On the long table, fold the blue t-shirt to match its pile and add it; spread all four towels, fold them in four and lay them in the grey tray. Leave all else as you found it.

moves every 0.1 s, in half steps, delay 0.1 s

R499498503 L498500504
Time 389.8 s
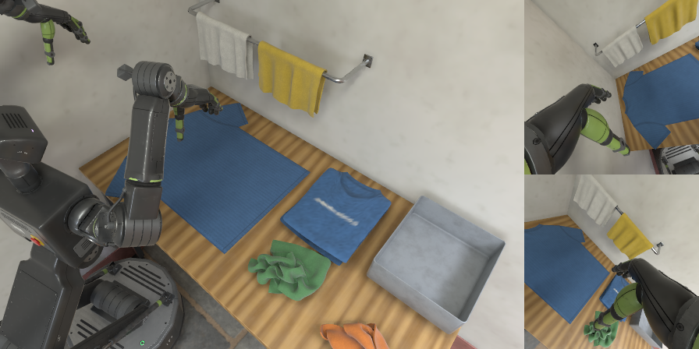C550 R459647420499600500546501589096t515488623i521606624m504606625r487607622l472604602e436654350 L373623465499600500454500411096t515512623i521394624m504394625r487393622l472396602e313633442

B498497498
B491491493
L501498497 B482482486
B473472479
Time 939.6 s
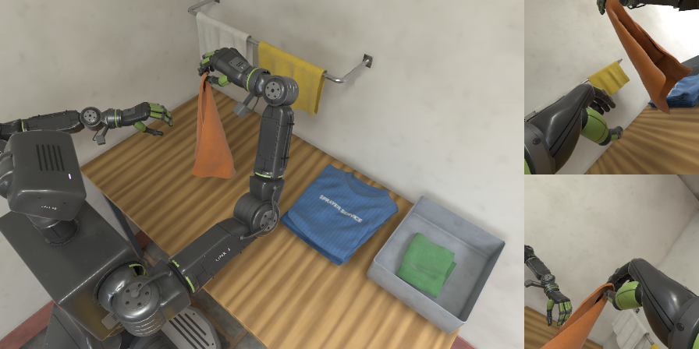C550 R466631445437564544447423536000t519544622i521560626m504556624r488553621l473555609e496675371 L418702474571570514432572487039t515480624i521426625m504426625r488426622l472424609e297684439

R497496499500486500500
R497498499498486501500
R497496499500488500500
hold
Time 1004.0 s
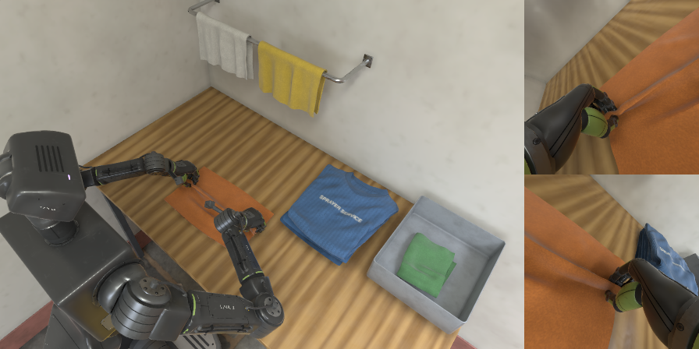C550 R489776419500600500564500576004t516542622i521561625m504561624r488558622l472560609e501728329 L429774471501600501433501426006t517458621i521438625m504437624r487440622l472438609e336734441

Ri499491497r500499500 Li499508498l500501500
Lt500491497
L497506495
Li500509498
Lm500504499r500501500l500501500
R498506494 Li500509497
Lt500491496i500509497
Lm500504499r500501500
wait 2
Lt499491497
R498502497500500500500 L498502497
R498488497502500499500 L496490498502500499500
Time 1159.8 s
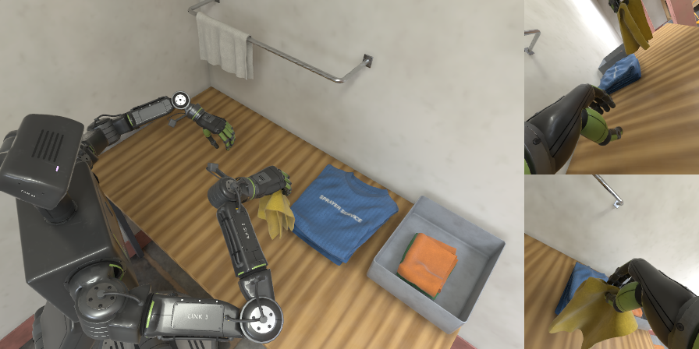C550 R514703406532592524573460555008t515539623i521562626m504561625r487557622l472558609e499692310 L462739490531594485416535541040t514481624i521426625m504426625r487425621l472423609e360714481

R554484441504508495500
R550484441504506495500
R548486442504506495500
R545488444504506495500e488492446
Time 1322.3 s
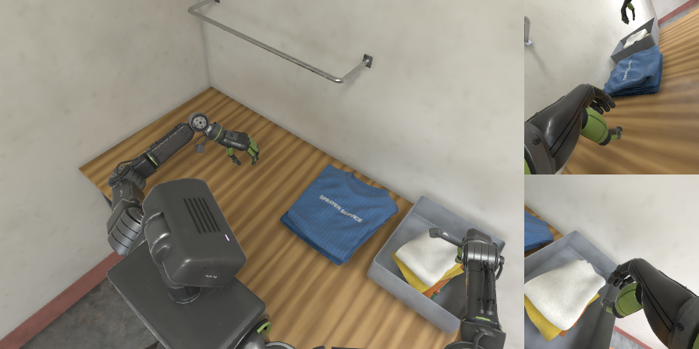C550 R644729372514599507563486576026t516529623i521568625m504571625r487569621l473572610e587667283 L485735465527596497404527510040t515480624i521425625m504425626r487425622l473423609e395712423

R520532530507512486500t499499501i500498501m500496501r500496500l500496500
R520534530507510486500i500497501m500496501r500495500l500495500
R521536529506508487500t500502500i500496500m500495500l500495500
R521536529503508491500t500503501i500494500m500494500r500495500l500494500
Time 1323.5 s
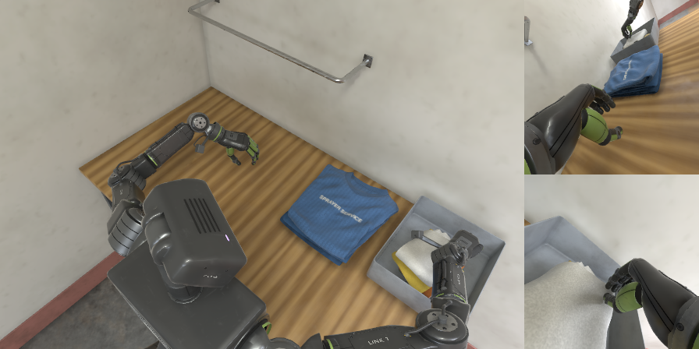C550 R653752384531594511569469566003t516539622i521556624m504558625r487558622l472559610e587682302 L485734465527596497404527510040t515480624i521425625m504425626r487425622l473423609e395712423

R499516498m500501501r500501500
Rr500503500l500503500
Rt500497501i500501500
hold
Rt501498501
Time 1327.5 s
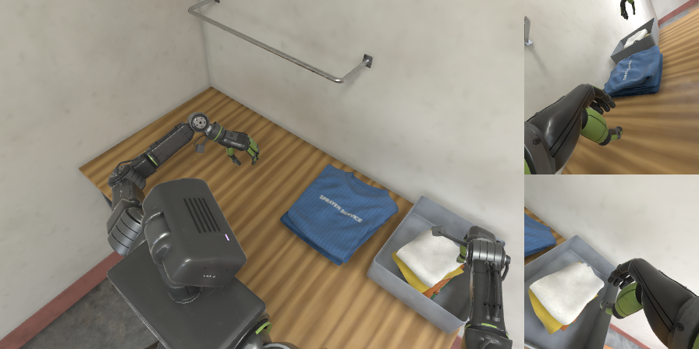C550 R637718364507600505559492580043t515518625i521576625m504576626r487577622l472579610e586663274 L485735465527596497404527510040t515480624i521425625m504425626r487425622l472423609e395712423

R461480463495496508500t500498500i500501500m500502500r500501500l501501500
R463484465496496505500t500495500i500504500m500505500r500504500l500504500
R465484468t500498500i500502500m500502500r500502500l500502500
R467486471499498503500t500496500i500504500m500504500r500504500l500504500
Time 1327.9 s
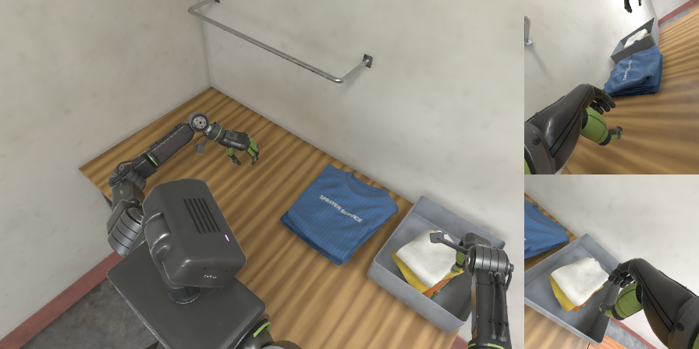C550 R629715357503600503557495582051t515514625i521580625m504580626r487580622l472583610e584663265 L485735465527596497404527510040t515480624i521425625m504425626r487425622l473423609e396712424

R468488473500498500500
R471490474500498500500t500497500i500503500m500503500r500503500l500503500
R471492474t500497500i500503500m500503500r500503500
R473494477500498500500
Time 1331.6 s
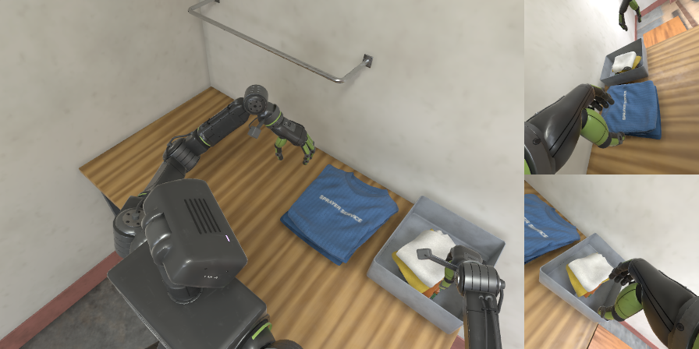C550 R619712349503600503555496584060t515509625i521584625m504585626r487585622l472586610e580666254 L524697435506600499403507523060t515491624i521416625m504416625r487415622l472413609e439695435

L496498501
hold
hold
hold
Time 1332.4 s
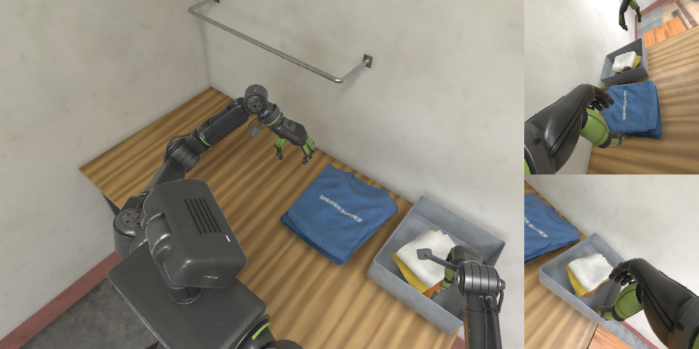C550 R619712349503600503555496584060t515509625i521584625m504585626r487585622l472586610e581666254 L524697435506600499403507523060t515491624i521416625m504416625r487415622l472413609e439695435

done
